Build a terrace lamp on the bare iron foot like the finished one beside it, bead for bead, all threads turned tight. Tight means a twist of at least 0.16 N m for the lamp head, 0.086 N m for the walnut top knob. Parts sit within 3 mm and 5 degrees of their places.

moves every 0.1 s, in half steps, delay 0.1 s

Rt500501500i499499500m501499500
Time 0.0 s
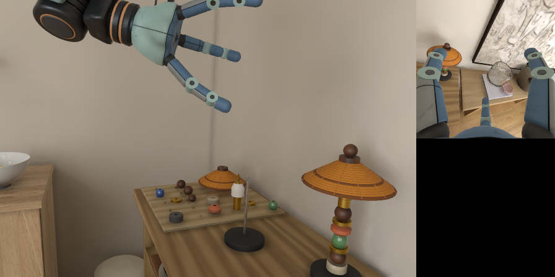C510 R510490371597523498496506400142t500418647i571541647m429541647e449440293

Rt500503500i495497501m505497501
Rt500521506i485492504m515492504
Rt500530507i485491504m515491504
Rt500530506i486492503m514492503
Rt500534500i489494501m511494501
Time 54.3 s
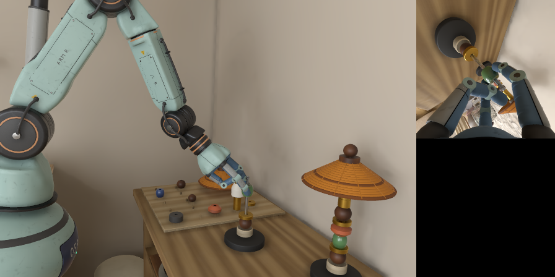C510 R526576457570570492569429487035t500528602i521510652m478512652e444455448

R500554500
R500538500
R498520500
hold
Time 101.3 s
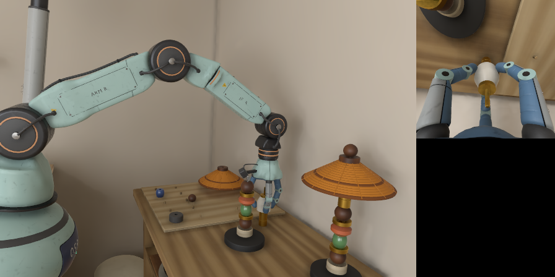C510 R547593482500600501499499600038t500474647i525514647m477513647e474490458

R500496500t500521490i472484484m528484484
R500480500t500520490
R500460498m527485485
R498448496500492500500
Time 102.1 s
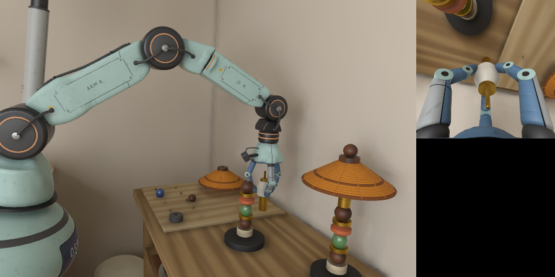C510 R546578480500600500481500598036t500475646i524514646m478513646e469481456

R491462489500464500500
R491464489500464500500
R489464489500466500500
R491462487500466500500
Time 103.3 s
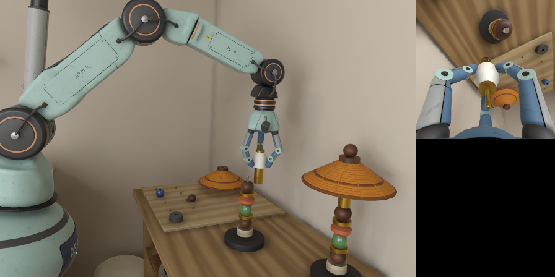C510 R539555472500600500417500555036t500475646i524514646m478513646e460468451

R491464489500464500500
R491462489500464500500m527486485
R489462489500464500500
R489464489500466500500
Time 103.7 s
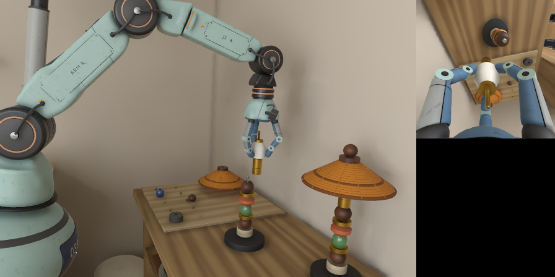C510 R537546469500600500404500527036t500475646i524514646m478513646e455463448

R485466485500466500500
R476470472500472500500
R467478458500482500500
R467488458500492500500
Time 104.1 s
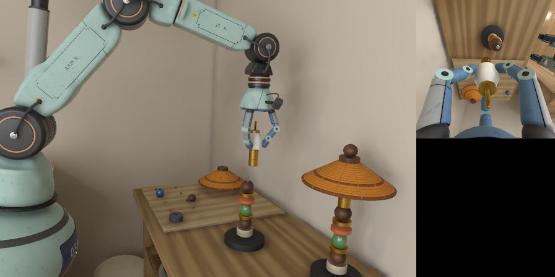C510 R533540464500600500400500508036t500475646i524514646m478513646e451460446

R472496466
R483500481
hold
R500500500
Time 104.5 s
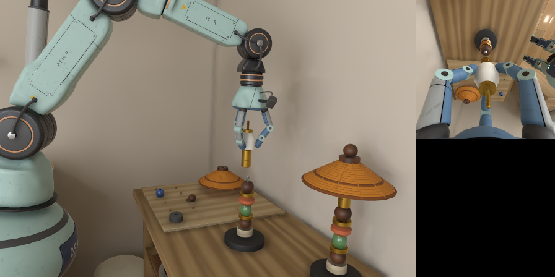C510 R528540458500600500400500506036t500475646i524514646m478513646e445455443

hold
hold
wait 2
R505512490
R511526479
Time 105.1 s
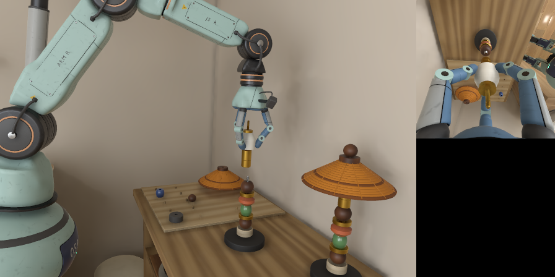C510 R528540458500600500400500506036t500475646i524514646m478513646e445455443

R509528483
R504522494i472485484m527486485
R500520498
R498518500
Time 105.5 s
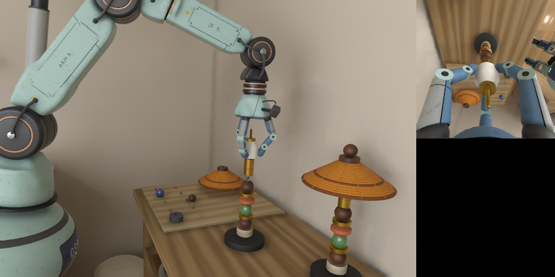C510 R530546455500600500400500506036t500475646i524514646m478513646e448457442

R500512500
hold
hold
R500498498
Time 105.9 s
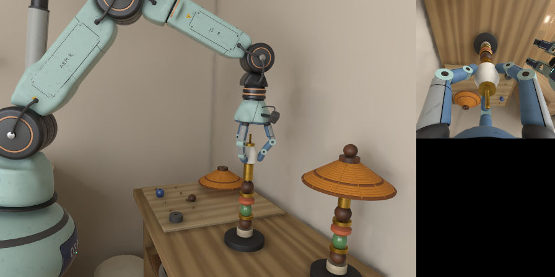C510 R530548456500600500400500506036t500476646i524514646m478513646e449457443

R500498498500506500500
R500498498500542500500
R500498498500582500500
R500498498500600500500
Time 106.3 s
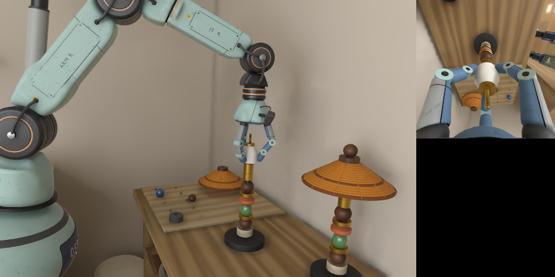C510 R530548455500600500407500536036t500476646i524514646m478513646e449457443

R500498498500604500500
R500498498498604500500
R500498498498602500500
R500498498500604500500
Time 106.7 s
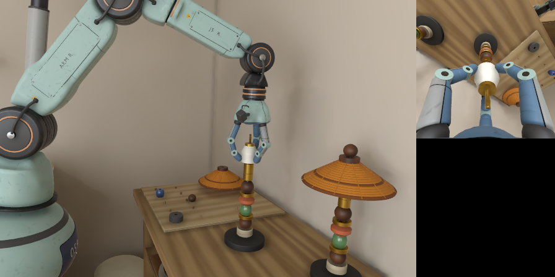C510 R530548455500600500460500592036t500476646i524514646m478513646e449457443

R500498498500604500500
R500498498498602500500
R500498498498600500500
R500498498500602500500
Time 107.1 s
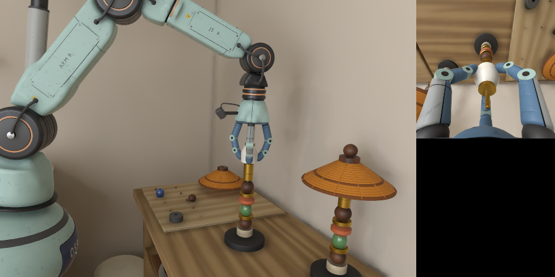C510 R530548455500600500535500594036t500476646i524514646m478513646e448457442

R500498498500604500500
R500498498498604500500
R500498500498602500500
R500498500500602500500i471486484m527486485
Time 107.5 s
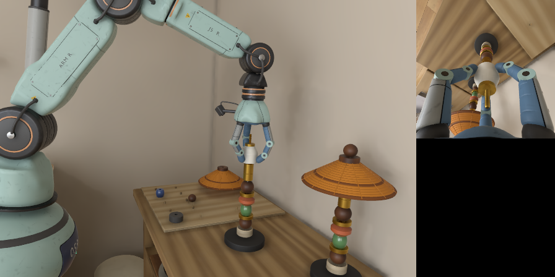C510 R529548455500600500591500541036t500475646i524514646m478513646e448457442

R500498498500602500500
R502498498498604500500
R502498500498604500500
R500500500500602500500
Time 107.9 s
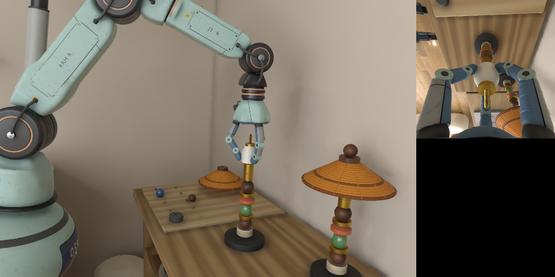C510 R529548455500600500597500474036t500475646i524513646m479513646e448457442

R500500500500604500500
R502498500498604500500
R502498498498602500500
R502500498500602500500
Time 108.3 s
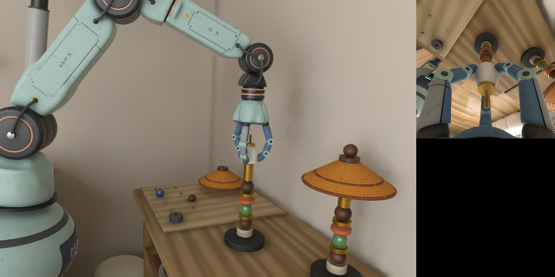C510 R529548455500600500542500409036t500475646i524513646m478513646e448457443

R502500500500602500500
R502498500500602500500
R502498498498604500500
R502498498498604500500
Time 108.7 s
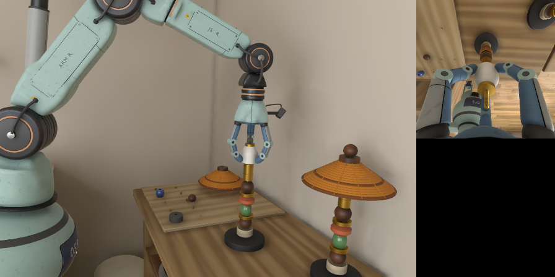C510 R529548456500600500466500406036t500475646i524514646m478513646e448457443

R502500498500602500500
R502500498500604500500
R502498498500596500500
R502498498500560500500
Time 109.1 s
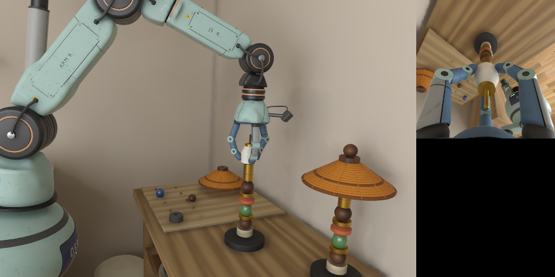C510 R529548456500600500415500448036t500475646i524514646m478513646e448457443

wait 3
R500500498t500510496i485493494m515493494
Rt500499500i499500500m501500500
Rt500498500i502501500m498501500
Rt500496500i503502500m497502500
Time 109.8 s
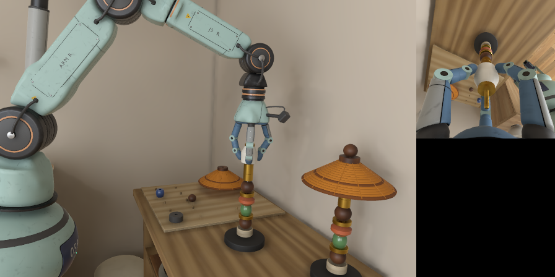C510 R530548456500600500407500464040t500473646i525515646m476513647e448457443

Rt500496500i504502500m497502500
Ri503502500
Ri501501500m497502500
Rt500499500
R500500500500478500500t500498500
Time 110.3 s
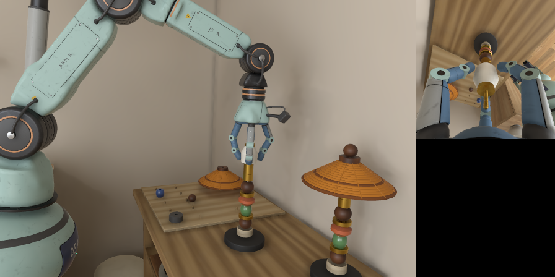C510 R530548455500600500407500464047t500469646i528517646m472516647e448457443

R500500500500436500500i501500500
R500498500500406500500
R500498500500398500500
R500500500500398500500
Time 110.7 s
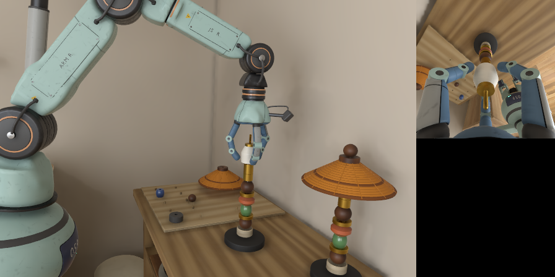C510 R530548455500600500437500423050t500467646i529517646m471516647e448457443

R500500500502396500500
R500500500502396500500
R502498500500398500500
R500498500500398500500
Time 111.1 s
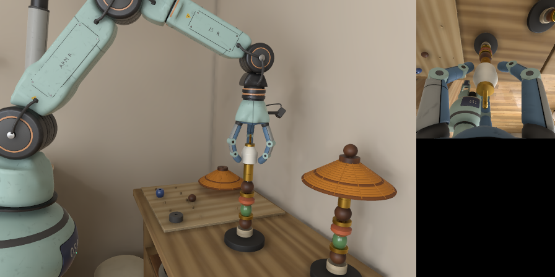C510 R530548455500600500510500400050t500467646i529517646m471516647e448457443

R500500500502398500500
R500500498502398500500
R500500498500396500500
R500500500500396500500
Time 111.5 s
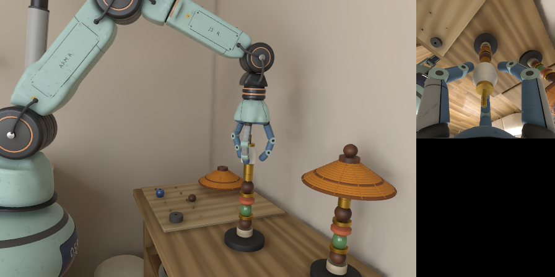C510 R530548455500600500577500436050t500467646i529517646m471516647e448457442

R500498502500398500500
R500498500500396500500
R500500500502398500500
R500500500502398500500
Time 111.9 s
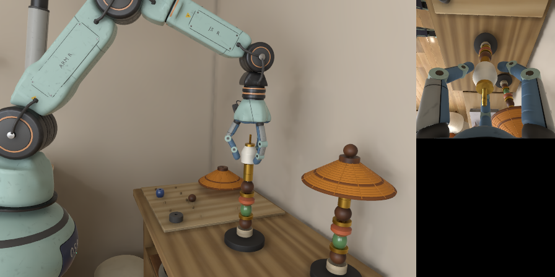C510 R530548455500600500600500499050t500467646i529517646m471516647e448457443

R500500500500398500500
R500498500500398500500
R500500500500396500500
R500500500500396500500
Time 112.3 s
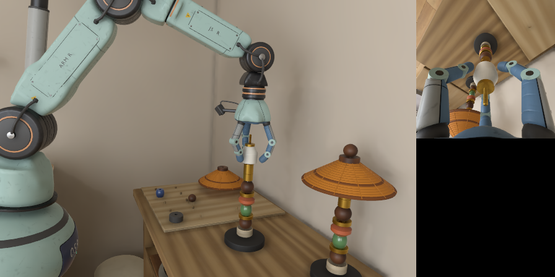C510 R530548455500600500565500576050t500467646i529517646m471516647e448457442

R500500500500396500500
R502498500500396500500
R500498500502398500500
R500500500502396500500
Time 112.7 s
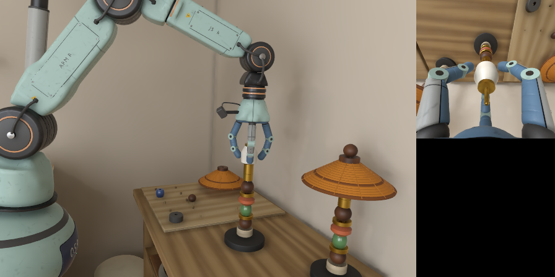C510 R530547455500600500492500600050t500467646i529517646m471516647e448457442

R500500498500396500500
R500500500500396500500
R500500500500398500500
R500500500502398500500
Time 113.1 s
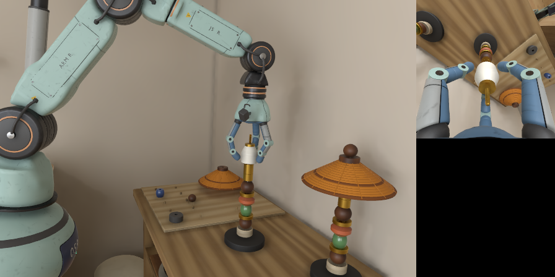C510 R530547455500600500424500565050t500467646i529517646m471516647e449457443

R500498500502396500500
R500498500500420500500
R500500500500462498500
hold
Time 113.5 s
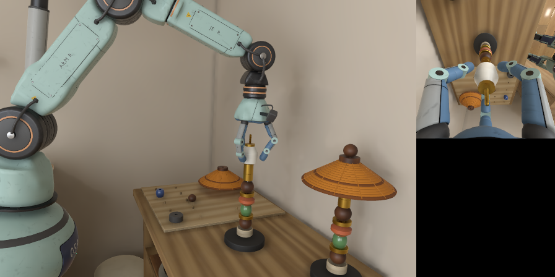C510 R530547455500600500400500510050t500467646i529517646m471516647e449457443

R500500500500500500500
hold
hold
Rt500504500i496498500m505497499
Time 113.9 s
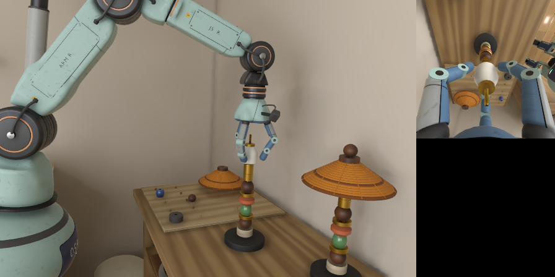C510 R530547455500600500400500505050t500467646i529517646m471516647e448457443

hold
Ri496498500
Rt500504500i496498500m500501500
Ri496498500m500501500
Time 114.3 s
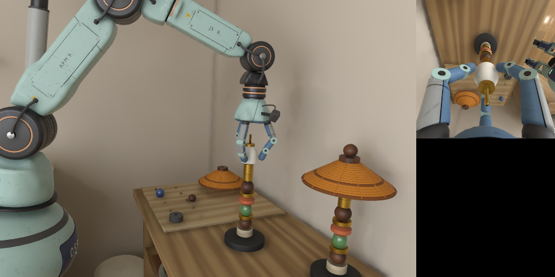C510 R530547455500600500400500506042t500471646i525515646m474515647e448457443

Rt500504501i501500500
Rt500501501i501500500
Rt500506497i490494496m510494496
Rt500513494i481489492m519489492
Rt500512495i483490493m517490493
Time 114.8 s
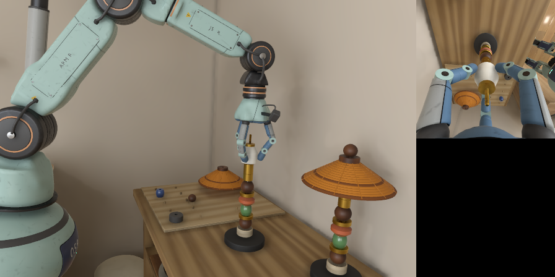C510 R530547455500600500400500506038t500475646i523513646m475514646e448457443

R500498500500522500500t500513495i481490492m519489492
R500498500500564500500
R500500500500594500500t500513494i481490491m518489492
R500500500500602500500t500514494i480490490m519488491
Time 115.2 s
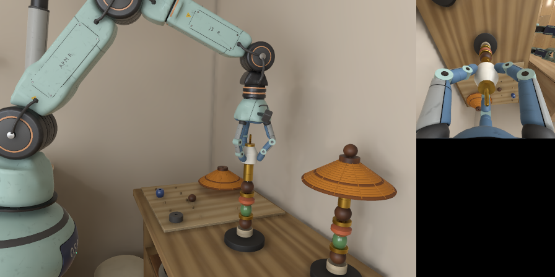C510 R530547455500600500407500537037t500475646i523513646m476514646e448457442

R500500500498602500500t500516492i477488488m521487489
R502500500498602500500t500518491i475487486m524485487
R502500502500602500500t500519491i474486486m525485487
R502498502500602500500i473487486
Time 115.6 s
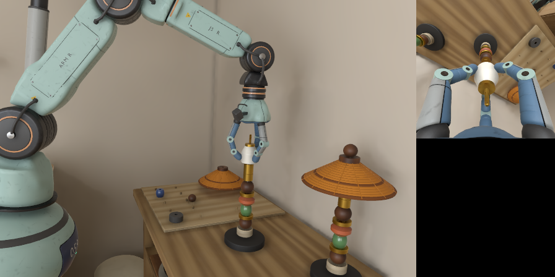C510 R529548455500600500468500595036t500475645i524512646m477514646e448457442

R502500502498604500500m524485487
R502500502498602500500
R502500500500602500500
R504500500500604500500
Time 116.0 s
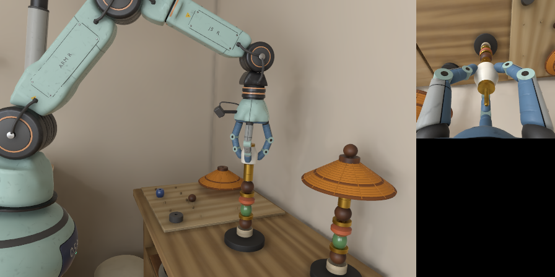C510 R529548455500600500544500590036t500475645i524512646m477514646e448457442

R504500500498604500500
R504500500498604500500m523484487
R502500500498604500500
R502500500498604500500
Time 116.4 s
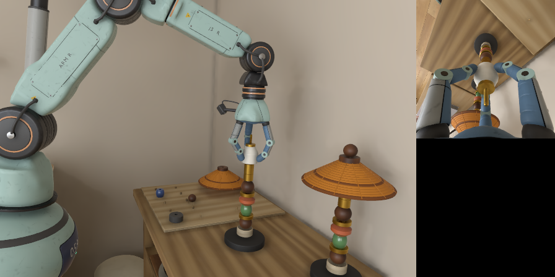C510 R529548455500600500595500532036t500475646i523512646m476513646e448457443

R504500500500602500500
R504500498500602500500
R504500498498604500500i474489486
R502500498498604500500
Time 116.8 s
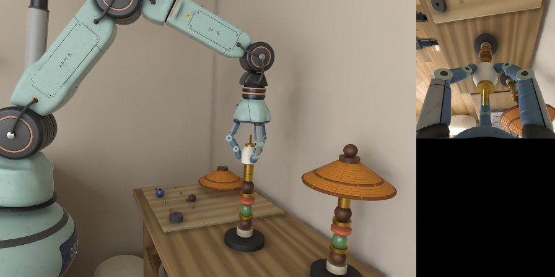C510 R530548456500600500590500456036t500474646i523512646m476512646e449457443

R502500498498604500500
R502500498500604500500
R502500496500604500500
R502500496498604500500
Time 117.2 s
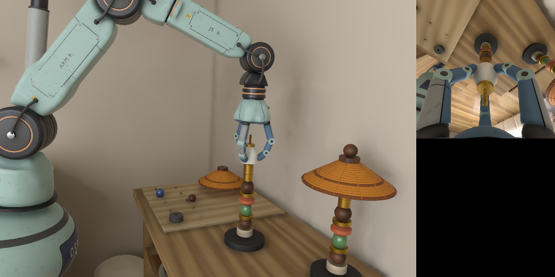C510 R530548456500600500533500406036t500474646i522512646m475512646e448457442

R502500498498604500500
R502500498500602500500
R500500498500604500500t500521491i476488487m526487487
R500502498498602500500
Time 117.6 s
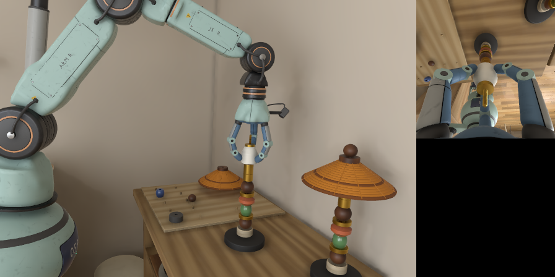C510 R530548455500600500456501410036t500475646i522513645m475512646e449457442

R500502498498602500500
R500502498500602500500
R500502498500578500500
R500502500500538500500
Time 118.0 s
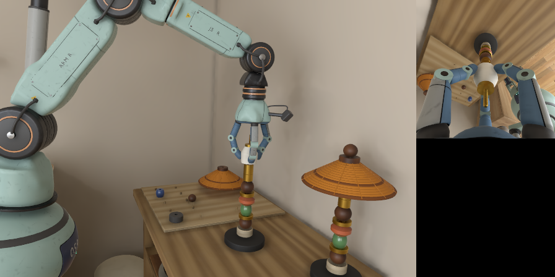C510 R530548455500600500408501460036t500475646i522513646m475513646e448457442

hold
hold
R500500500498500502500t500515493i482490491m520489491
Rt500505498i493496498m507496498
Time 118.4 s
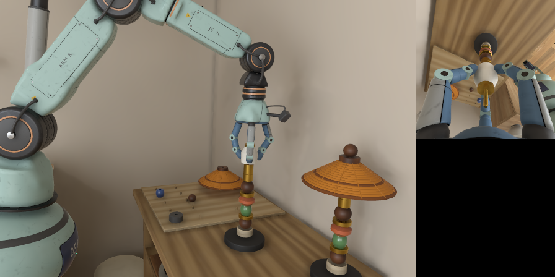C510 R530548455500600500407500464036t500475646i522513646m475513646e449457442

R500502500500500500500t500499500i501501500m499500500
Rt500497500i502501500m498501500
Rt500496500i503502500m497502500
hold
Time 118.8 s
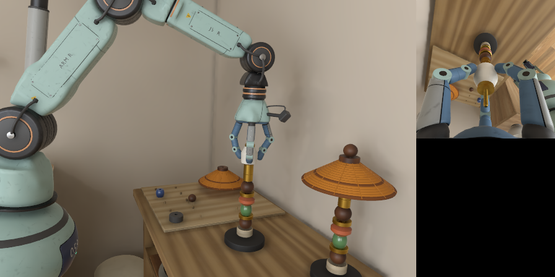C510 R530548455500600500406500465042t500472646i524514646m473514646e449457442

hold
Rt500498500i502501500m500501500
R500498500500492500500i502501500
R500498500500456500500t500498500i502501500
R500500500500418500500t500498500m500501500
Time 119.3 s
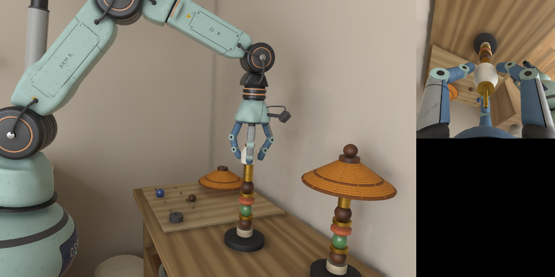C510 R530548455500600500409500458047t500469646i527516646m472516646e449457443

R500500500502402500500t500499501
R500500500502396500500t500499501
R500500500502398500500i501500500
R500500500500398500500
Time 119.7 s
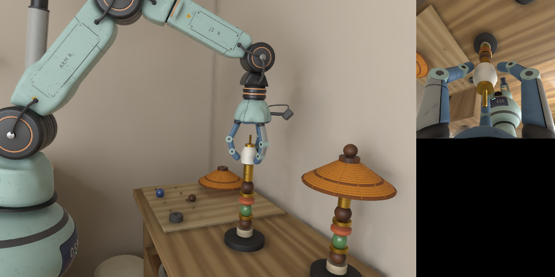C510 R530548455500600500462500408049t500467647i528516646m472516646e449457442

R500500500500398500500
R500500500502396500500
R500500500502398500500
R500500500502398500500
